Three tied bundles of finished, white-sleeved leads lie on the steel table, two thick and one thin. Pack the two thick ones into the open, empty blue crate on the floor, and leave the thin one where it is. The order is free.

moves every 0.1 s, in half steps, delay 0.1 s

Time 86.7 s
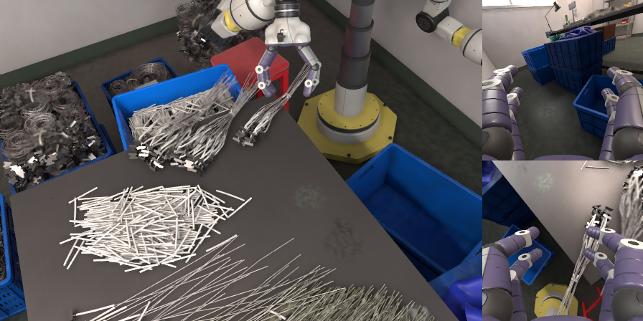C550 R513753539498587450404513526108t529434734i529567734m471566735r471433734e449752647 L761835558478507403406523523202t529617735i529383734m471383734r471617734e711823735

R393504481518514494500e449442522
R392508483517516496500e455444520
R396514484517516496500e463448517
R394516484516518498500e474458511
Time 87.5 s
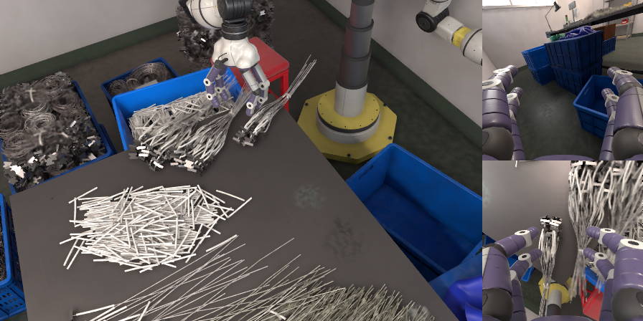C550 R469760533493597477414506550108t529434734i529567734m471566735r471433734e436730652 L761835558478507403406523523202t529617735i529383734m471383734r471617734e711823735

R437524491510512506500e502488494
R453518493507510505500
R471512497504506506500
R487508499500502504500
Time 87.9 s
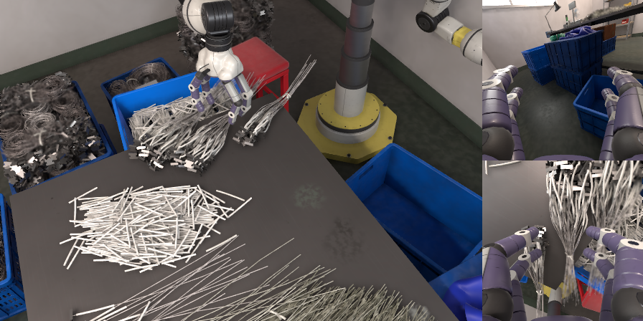C550 R458764533491598485417501556108t529434734i529567734m471566735r471433734e437728650 L761836558478507403406523523202t529617735i529383734m471383734r471617734e711823735

hold
hold
hold
hold
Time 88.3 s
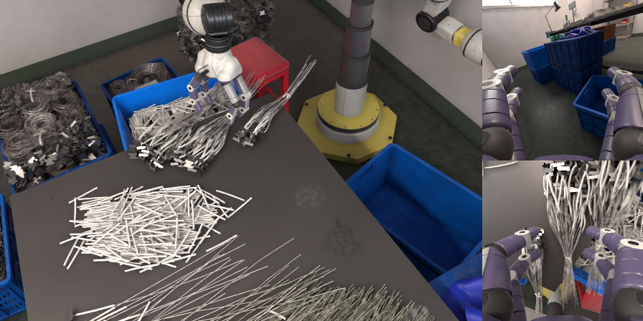C550 R457765532489598484417500556108t529434734i529567734m471566735r471433734e437728650 L761836558478507403406523523202t529617735i529383734m471383734r471617734e711823735

R480532500509496493500e498490499
R462562502519494486500e500484496
R463580495521498485500e514494482
R484574491518500488500e526506474
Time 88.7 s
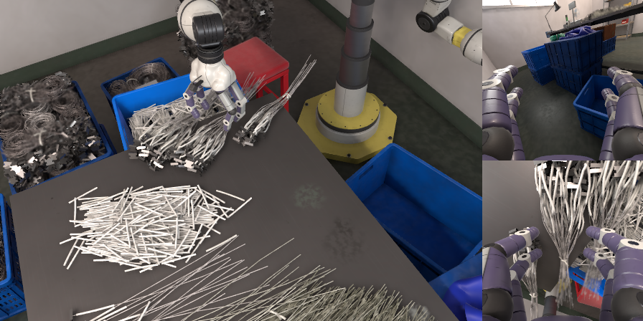C550 R452776533497600496416500554108t529434734i529567734m471566735r471433734e438726648 L761835558478507403406523523202t529617735i529383734m471383734r471617734e711823735

R497566492509500493500
R499560497
R499550502
R500538500
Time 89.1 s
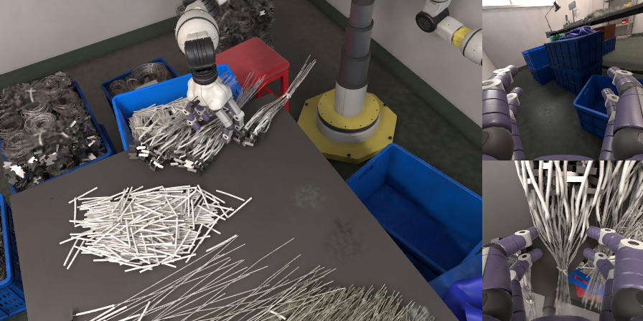C550 R452788532501600501416500554108t529434734i529567734m471566735r471434734e441730646 L761835558478507403406523523202t529617735i529383734m471383734r471617734e711823735

R500524500
R498514499
Ri500501501m500501500
Rr500499501
Rt500505500i500495501m500495500r500505501
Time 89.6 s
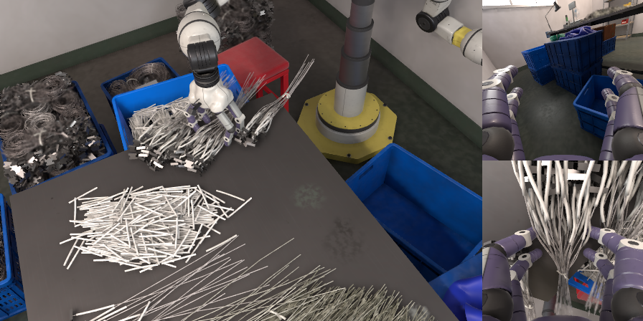C550 R452789532500600500416500554107t529434734i529566734m471566734r471434734e441731646 L761836558478507403406523523202t529617735i529383734m471383734r471617734e711823735

Ri500495500
Rt500505500r500505500
Rt500499500i500499500m500495500r500505500
R498516499500500500500
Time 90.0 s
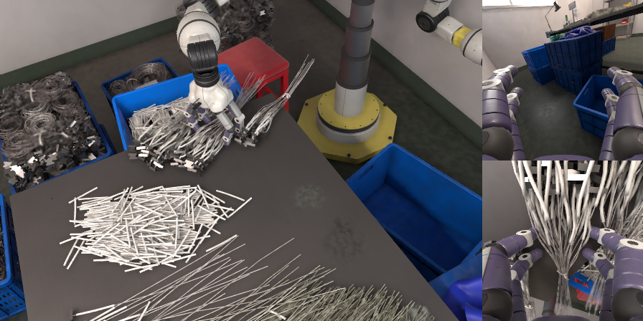C550 R452789532500600500416500554103t529437735i529565734m471563734r471435734e441731647 L761835558478507403406523523202t529617735i529383734m471383734r471617734e711823735

R500514500m500495500r500505500
Rm500495500
Rm500495500r500505500
hold
Rm500495500r500505500
hold
Rm500495500r500500501
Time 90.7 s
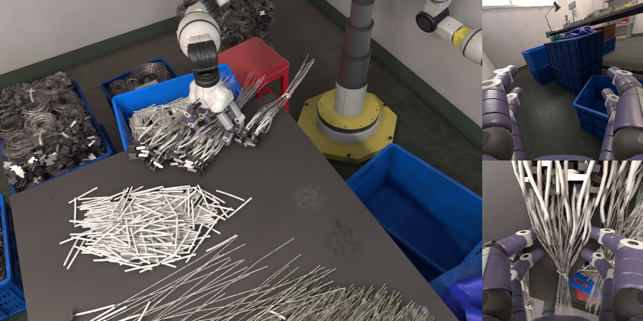C550 R452789532500600500416500554104t529436734i529566734m471557734r471439734e441731646 L761835558478507403406523523202t529617735i529383734m471383734r471617734e711823735

Rm500495500
hold
Rm500496500
Rm500496500
Rm500496500
Rm500496500
Rm500496500
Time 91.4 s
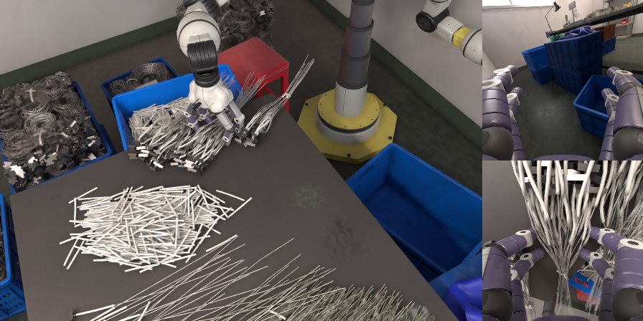C550 R452789532500600500416500554104t529436734i529566734m471551734r471438734e441731647 L761835558478507403406523523202t529617735i529383734m471383734r471617734e711823735

Rm500496500
Rm500500501
Rt500511499i500484499m500486498r500515499
Rt500522497i500468496m500471493r500531495
Rt500530494i500456491m500459487r500544490
R500512500t500531493m500463488r500527493
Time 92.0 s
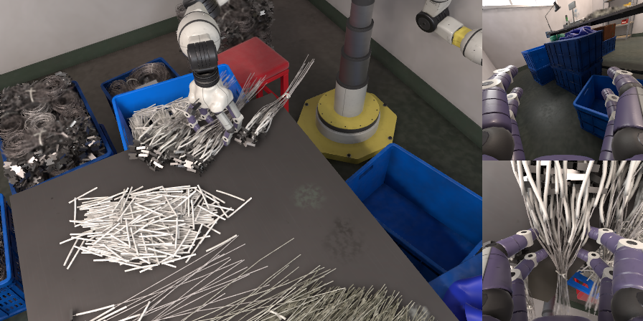C550 R452790532499600500416499554097t530438734i529561734m471545733r471453733e441731647 L761835558478507403406523523202t529617735i529383734m471383734r471617734e711823735

R500500500t500531494m500464489r500524494
R502488501t500529495
R503482503
R504478506
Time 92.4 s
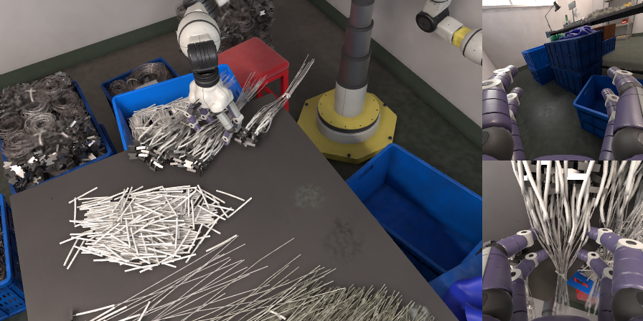C550 R452789533500600501416500554096t530438734i529560734m471544733r471453733e441731647 L761835558478507403406523523202t529617735i529383734m471383734r471617734e711823735

R505480509497500501500
R509482510495500502500
R509480515491500505500t500530494i500463492m500468490r500522495
R508482516491500507500t500531493i500467491m500475492r500525493
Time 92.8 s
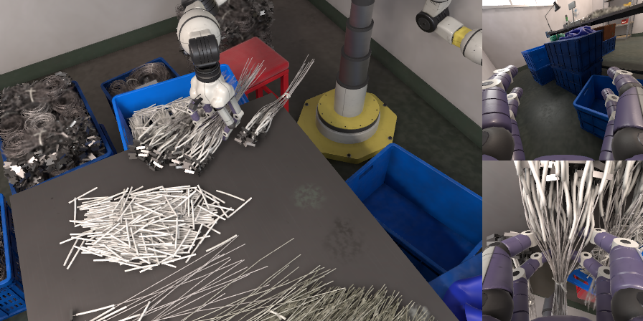C550 R454785535498600498416500554046t530462730i529533729m471513724r471474728e438731650 L761835558478507403406523523202t529617735i529383734m471383734r471617734e711823735

R510490517491500507500t500523495i500475494m500482496r500523494
R512492518489500506500t500520496i500479495m500484497r500521494
R511490520486500507500t500514497i500480494m500483496r500519494
R511490520483500510500t500512498i500484495m500480494r500522492e468508545
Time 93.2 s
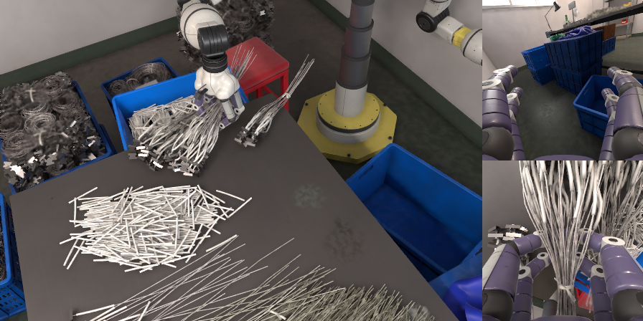C550 R456783538492599488416500554001t530484726i529511724m471504725r471484728e433734657 L761835558477507403406523524202t529617735i529383734m471383734r471617734e711823735

R512490518479500513500t500511498i500486496m500479492r500524491e466508549
R512490518474498515500t500511497i500488497m500477490r500527489e467512553
R509486515471498516500t500512496i500486495m500476489r500529487e469512554
R506482511471500516500t500513495i500484494m500474488r500530487e472512551
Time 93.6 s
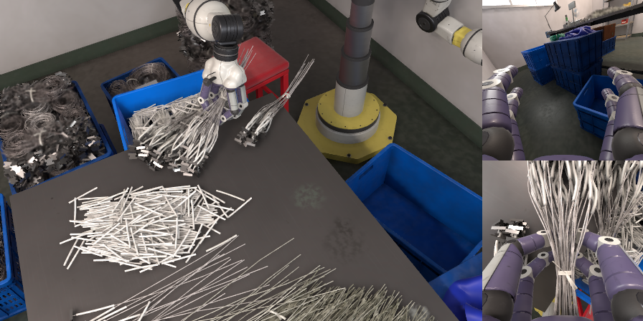C550 R457781541480593470416499554000t530487728i529508726m471503728r471484730e426736668 L761835558477507403406523524202t529617735i529383734m471383734r471617734e711823735

R507476509471500518500t500513495i500483493r500531486e474508547
R504464506468498519500t500514494i500481492m500473486r500532485e474502547
R505448504465498520500t500515494m500472486r500533484
R501438503465500522500i500480491
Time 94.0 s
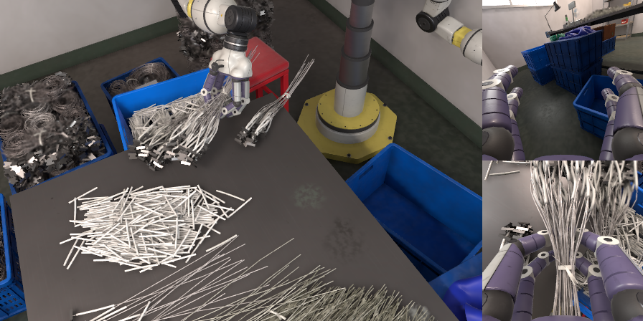C550 R458774542469582452416500554000t529488729i529508727m471502729r471484732e421737677 L761835558478507403406523524202t529617735i529383734m471383734r471617734e712823735

R501426498467500521500t501516493m500471485r500534483
R499426497473500517500i500478490r500535483e488492519
R499452497482500512500t501516493m500471484e490490513
R500484500r500536483
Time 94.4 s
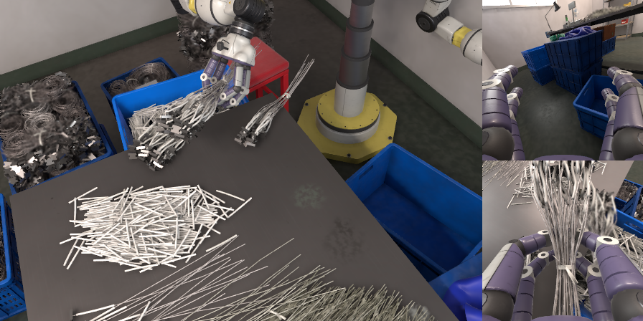C550 R457760541461569439416500554000t529488730i529508728m471502730r471483732e419735680 L761835558478507403406523523202t529617735i529383734m471383734r471617734e711823735

Rt500517492m500470484
Ri500477489r500536482
R502494501494498504500t500518492m500469483r500536482
Ri500476488
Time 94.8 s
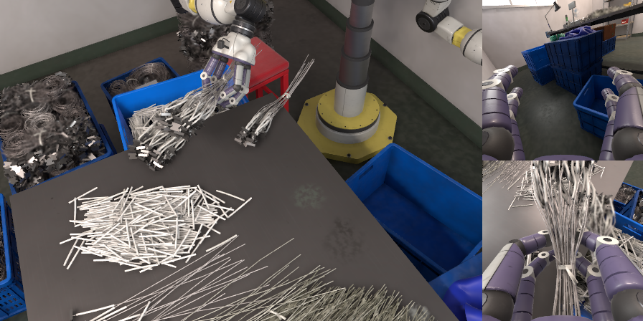C550 R457761540461569439416500554000t529488730i529508728m471502730r471484733e419735680 L761835558478507403406523523202t529617735i529383734m471383734r471617734e711823735

R511496505493498506500r500537481
R534492512496492505500i500475488m500469483
R563488520498486504500
R584484527501480503500e505494489
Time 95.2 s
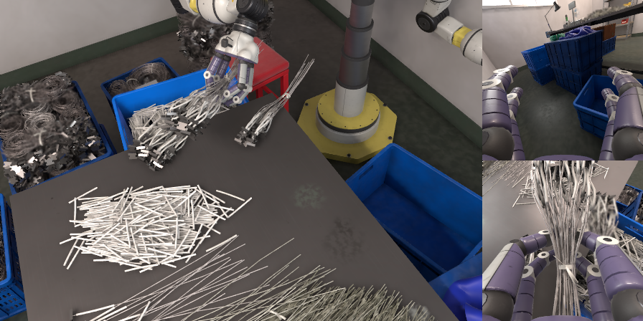C550 R464760543464569437413499549000t529488731i529508728m471502731r471483733e419736680 L761835558478507403406523523202t529617735i529383734m471383734r471617734e711823735

R596484530501476503500m500468482r500538481e505490487
R601484529503474503500
R602486530504474502500
R602488530502474501500i500474487
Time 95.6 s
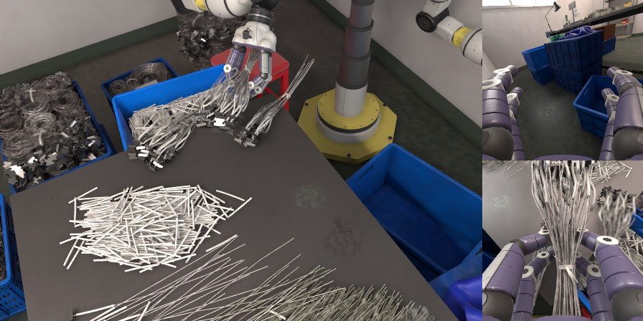C550 R486758549476572435405497532000t529488731i529508728m471502731r471483734e421735676 L761836558478507403406523523202t529617735i529383734m471383734r471617734e711823735

R602486532500472500500e512498481
R602486532500472500500e510494481
R599488529500472500500e514496478
R600490531500472500500e514502478
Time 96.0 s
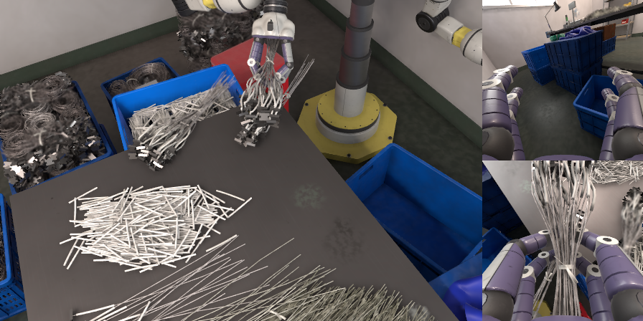C550 R508756555489574434401496513000t529488731i529508728m471502731r471483734e424734670 L761836558478507403406523523202t529617735i529383734m471383734r471617734e711823735

R600492531498470499500e512504481
R602492532496470498500e515506480
R599494533497470497500e517508481
R598496535497470497500i499474487e517510481
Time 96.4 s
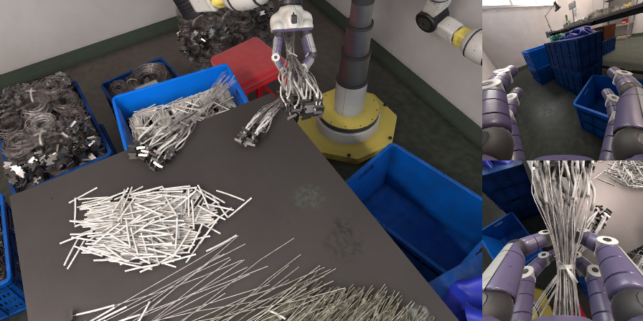C550 R530755562502576435400496492000t529488731i529508728m471502731r471483734e428734663 L761836558478507403406523523202t529617735i529383734m471383734r471617734e711823735

R601500538497468497500i499474487e516512483
R599502537497468497500i499474487e515516485
R595504538496470494500i499474487e516518487
R594506540496470494500i499474487
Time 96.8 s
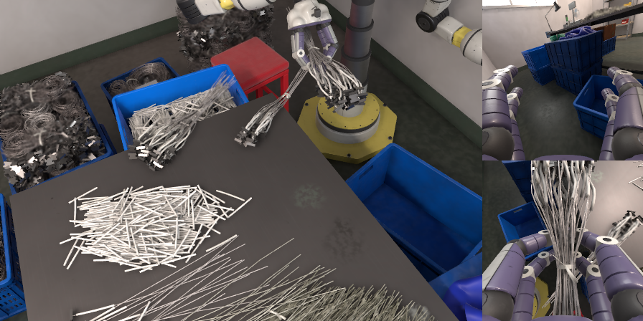C550 R552756570517577439405497470000t529488731i529508728m471502731r471483734e434736657 L761836558478507403406523523202t529617735i529383734m471383734r471617734e711823735

R595510542497468492500i499474487
R595514542497468492500i499474487
R594518546497468492500i499474487
R592520545496470490500i499474486e513536499
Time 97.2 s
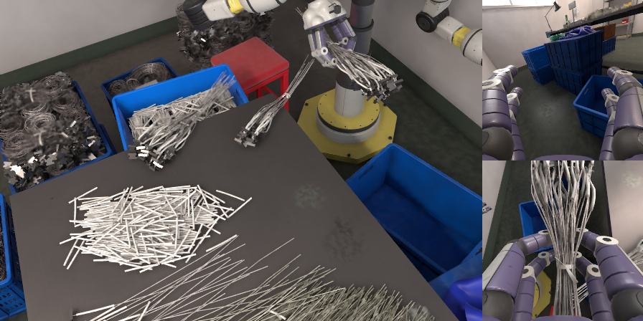C550 R573760580532578446414500449000t529488731i529508729m471502731r471483734e440740651 L761836558478507403406523523202t529617735i529383734m471383734r471617734e711823735

R587526545494470489500i499474486e510542506
R586532547495470487500i499474486e510554513
R586538549495470487500i499474486e511558515
R580540547493474486500i499474486e509560521
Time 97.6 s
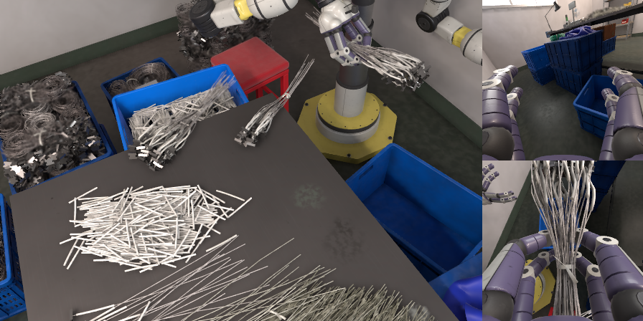C550 R592767590546576454427503432000t529488731i529508728m471502731r471483734e446748648 L761836558478507403406523523202t529617735i529383734m471383734r471617734e711823735

R578550548491474485500i499474486e507572531
R576558547492476484500i499474486e508578538
R569566547492478484500i499474486e507582546
R563572542489482485500i499474486e503586555
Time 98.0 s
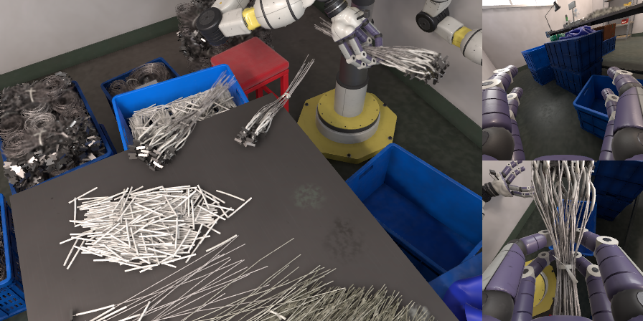C550 R609780599558571461439505421000t529488731i529508728m471502731r471483734e451761651 L761836558478507403406523523202t529617735i529383734m471383734r471617734e711823735

R555580539487486484500t501518492i499474486e497590568
R549588534485490483500i499474486e497590579
R542594529485494485500i499474486e497590585
R536598524486496487500i499473486
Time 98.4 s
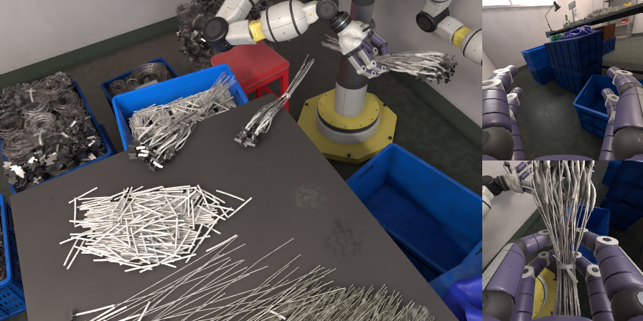C550 R620799606565564461446503416000t529488731i529508728m471502731r471483734e454777662 L761836558478507403406523524202t529617735i529383734m471383734r471617734e712823735

R531600515487500490500i499473486m500467482
R526602506487502490500i499473486
R526604500489504491500i499473485r500539480e515572582
R525602493490508494500t500519491i499473485e522564572
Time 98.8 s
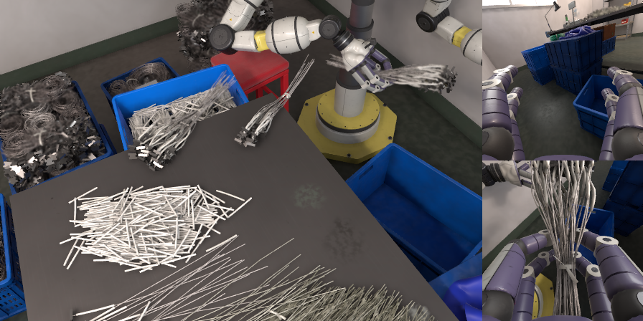C550 R627821607567560456446499416000t529488731i529508729m471501731r471483734e459793675 L761835558478507403406523524202t529617735i529383734m471383734r471617734e712823735

R527598483491510496500i499473485e533562562
R528594475493510497500i499473485e542560550
R530590465494510500500i499472485e550554536
R533586458496512500500i499472485e560548523
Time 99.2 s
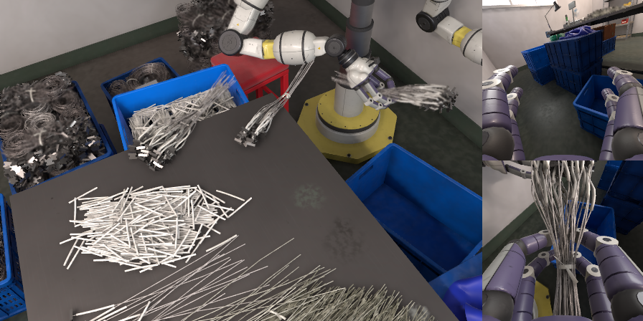C550 R633842600563559450441495419000t529488731i529508729m471501731r471483734e469804682 L761836558478507403406523523202t529617735i529383734m471383734r471617734e711823735

R536580450497512501500i498472485e565542510
R539578443500512504500i498472485e574538499
R542568437502512505500i498472485
R544562432502512505500i498472485
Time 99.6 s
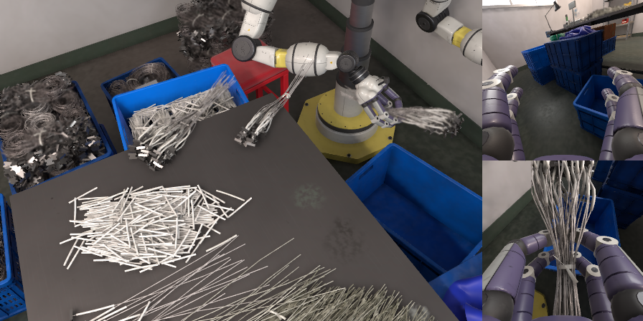C550 R641860587556564447435494424000t529488731i529508729m471501731r471483734e485810678 L761835558478507403406523523202t529617735i529383734m471383734r471617734e711823735

R542560431502510505500i498472485e578514470
R544558427504510506500i498472485
R543554425504510506500i498472485
R541550424505508504500t501520490i500475488e581494458
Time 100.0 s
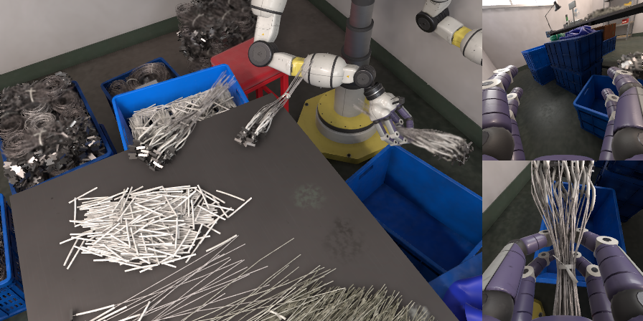C550 R650874571547571447431493428000t529488731i529508728m471501731r471483734e504811668 L761836558478507403406523523202t529617735i529383734m471383734r471617734e711823735

R540550421505508504500
R539550417505508504500
R539548419506506502500e585474453
R535546417506504502500e582464450
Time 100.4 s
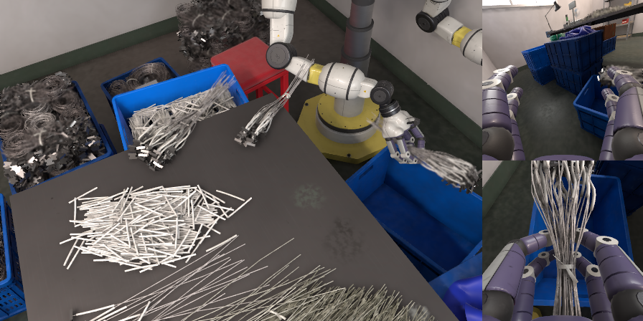C550 R658886553540578451428494431000t529488731i529508729m471501731r471483734e525805655 L761835558478507403406523523202t529617735i529383734m471383734r471617734e711823735

R531544416506502500500
R529542421507502499500
R522532433503502497500
R510516465
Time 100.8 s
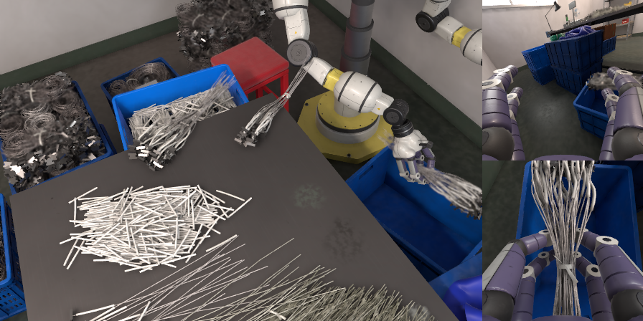C550 R664897536538583459428499431000t529488731i529508729m471501731r471483734e547794644 L761836558478507403406523523202t529617735i529383734m471383734r471617734e711823735

R501498492
Rm500467481
hold
R502498501492502492500
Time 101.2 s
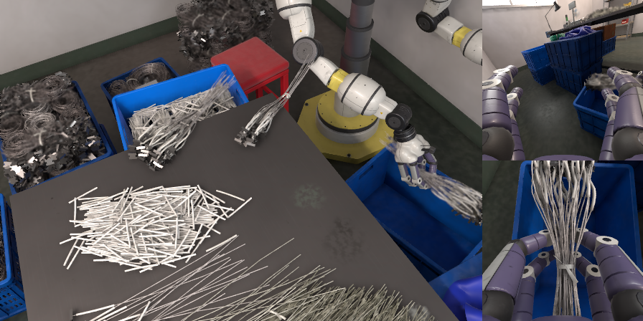C550 R665897535537583459427498431000t529488731i529508729m471501731r471483734e548794644 L761836558478507403406523523202t529617735i529383734m471383734r471617734e711823735

hold
R498500499493500495500 L500504500
R500508500e487512499 L500510500e502510501
R500518500e486524498 L500520500e503522503
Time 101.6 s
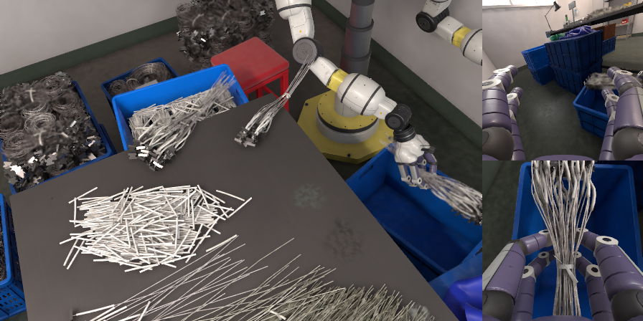C550 R665898535538582458427498432000t529488731i529508729m471501731r471483734e547795644 L761837558478507403406523523202t529617735i529383734m471383734r471617734e711823735

R498526499e486540503 L500530500e503532503
R498532499494500493500e487548505 L500536500e502536501
R500538500e491548507 L500542500e500538500
R499542502e492548508 L499546502e498538499
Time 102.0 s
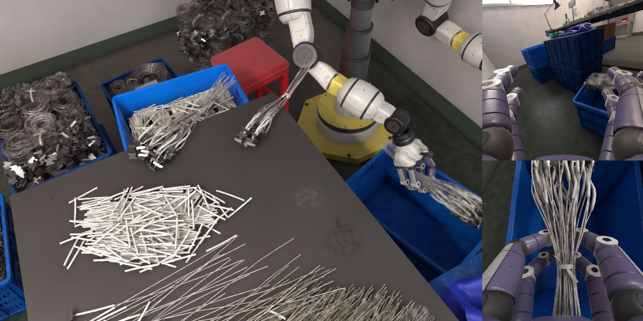C550 R665907535538582458427499432000t529488731i529508729m471501731r471483734e547802644 L761845558478507403406523523202t529617735i529383734m471383734r471617734e712831735

R499536502e492548508 L499542502e498538499
R500528500e489546506 L500534500e502536501
R500526500e489546506 L500532500e504536502
R500530500494500493500e489548506 L500534500e503536503
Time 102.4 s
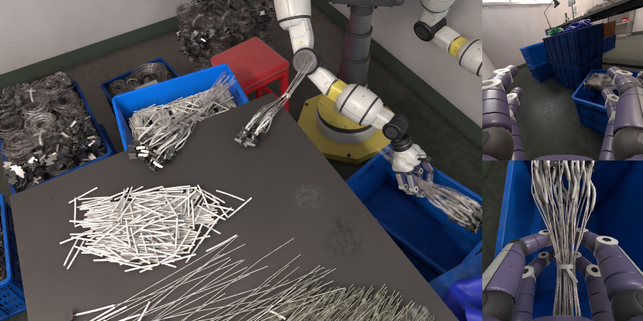C550 R665915536538582458427499432000t529488731i529508729m471501731r471483734e547810644 L761853558478507403406523523202t529617735i529383734m471383734r471617734e712838735

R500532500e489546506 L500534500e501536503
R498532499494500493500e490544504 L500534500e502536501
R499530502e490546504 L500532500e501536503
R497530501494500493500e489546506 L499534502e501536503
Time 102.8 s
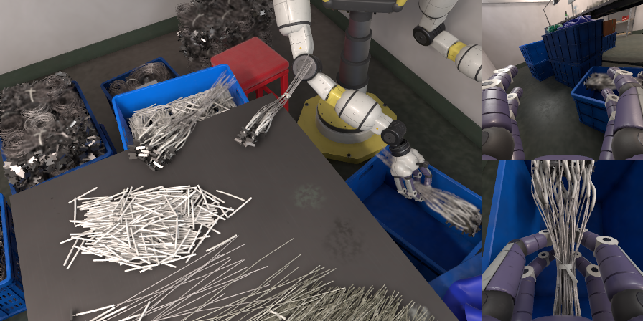C550 R665923536539582458427500432000t529488731i529508729m471501731r471483734e547817644 L761861558478507403406523523202t529617735i529383734m471383734r471617734e712845736

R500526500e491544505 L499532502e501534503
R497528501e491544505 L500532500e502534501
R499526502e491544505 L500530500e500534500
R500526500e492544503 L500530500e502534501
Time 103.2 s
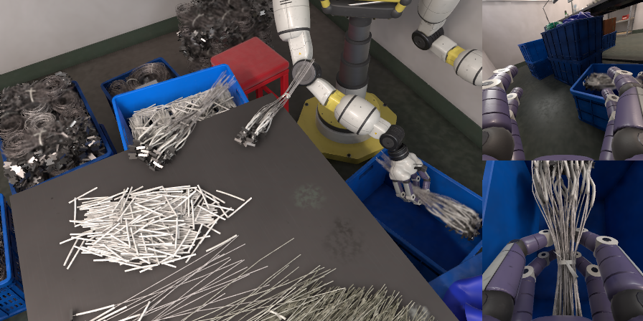C550 R665929536539582458427500432000t529489731i529508729m471501731r471483734e546825644 L761867558478507403406523523202t529617735i529383734m471383734r471617734e712852736

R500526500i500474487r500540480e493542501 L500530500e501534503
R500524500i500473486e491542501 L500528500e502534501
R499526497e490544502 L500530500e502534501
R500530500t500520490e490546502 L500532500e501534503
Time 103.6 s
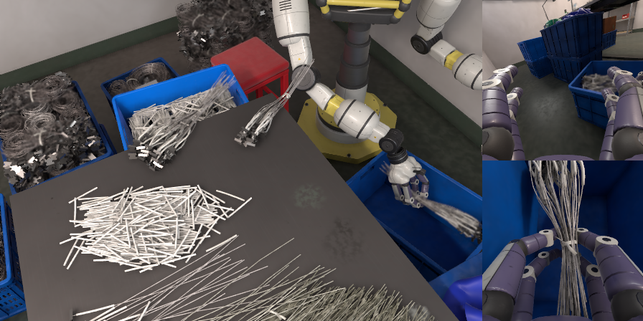C550 R665936536539582458427500432000t529489732i529508729m471502731r471483734e546832644 L761874558478507403406523523202t529617735i529383734m471383734r471617734e712858736

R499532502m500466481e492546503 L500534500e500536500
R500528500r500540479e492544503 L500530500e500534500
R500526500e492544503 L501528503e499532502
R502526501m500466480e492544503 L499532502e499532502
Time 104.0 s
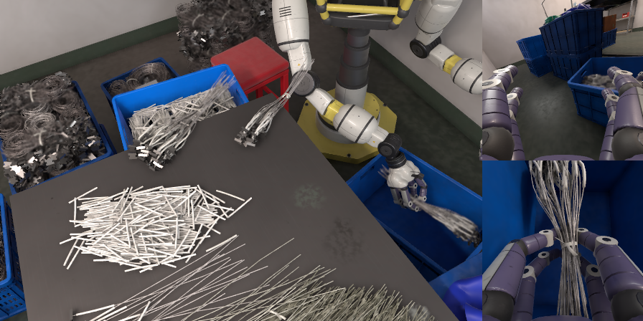C550 R665943536539582458427500432000t529489732i529508729m471501732r471483734e546839644 L761881558478507403406523523202t529617735i529383734m471383734r471617734e712865736

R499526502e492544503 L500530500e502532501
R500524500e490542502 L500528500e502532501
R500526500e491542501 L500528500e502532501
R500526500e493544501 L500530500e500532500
